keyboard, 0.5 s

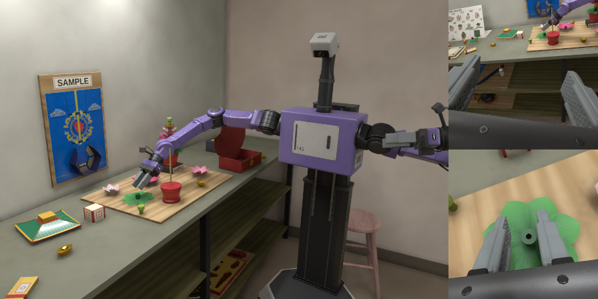R -370 568 1412, -49 64 -59, -77 0 64, 32. L 489 246 984, -94 15 31, 34 35 87, 94. Camera 1446, 0 27 96, 100 -2 0

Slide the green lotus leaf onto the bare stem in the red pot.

R> a1 f31 s1
